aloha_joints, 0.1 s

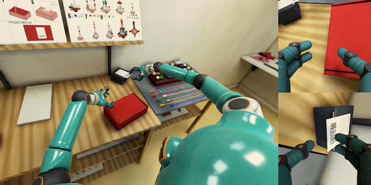R joints 65 60 -48 62 87 -33 -14, 734 -367 93, 72 26 -65, 61 22 76, 35, tips 0 -27 145, 12 26 147, -12 26 147. L joints 69 32 -39 82 79 -58 38, 591 -44 136, 22 -74 -63, -96 -4 -29, 45, tips 0 32 146, 12 -30 146, -12 -30 146. Torso joints 445. Base. Camera 137 271 701, 46 -59 -66, -69 -71 15
[1.202, 0.565, -0.678, 1.431, 1.383, -1.017, 0.668, 0.36, 0.000, 0.032, 0.146, 0.012, -0.030, 0.146, -0.012, -0.030, 0.146, 1.139, 1.054, -0.833, 1.078, 1.513, -0.580, -0.253, 0.28, 0.000, -0.027, 0.145, 0.012, 0.026, 0.147, -0.012, 0.026, 0.147, 0.445, 0.000, 0.000, 0.000]

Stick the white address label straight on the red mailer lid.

[1.203, 0.565, -0.678, 1.430, 1.384, -1.017, 0.667, 0.36, 0.000, 0.032, 0.146, 0.012, -0.030, 0.146, -0.012, -0.030, 0.146, 1.154, 1.030, -0.832, 1.042, 1.518, -0.585, -0.274, 0.23, 0.000, -0.022, 0.145, 0.012, 0.021, 0.147, -0.012, 0.021, 0.147, 0.445, 0.000, 0.000, 0.000]
